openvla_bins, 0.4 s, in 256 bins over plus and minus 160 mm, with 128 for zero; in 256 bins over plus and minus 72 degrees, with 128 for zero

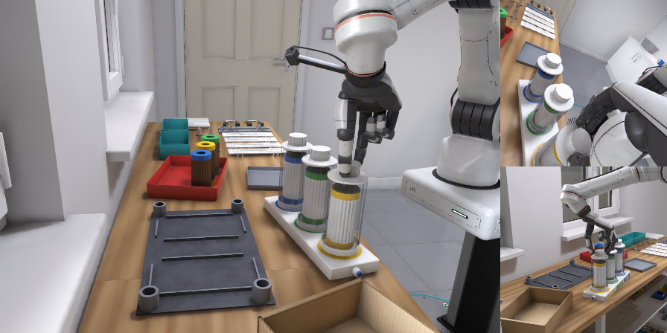R 195 -11 815, -3 94 34, 41 -30 86, 52, tips 20 30 176, 33 103 178, 8 103 178, -14 59 82, -31 58 75. Base. Camera 484, 3 -94 -33

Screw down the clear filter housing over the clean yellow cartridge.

128 128 129 130 54 101 106 128 129 128 128 128 128 129 128 128 128 128 132 128 127 132 128 128 128
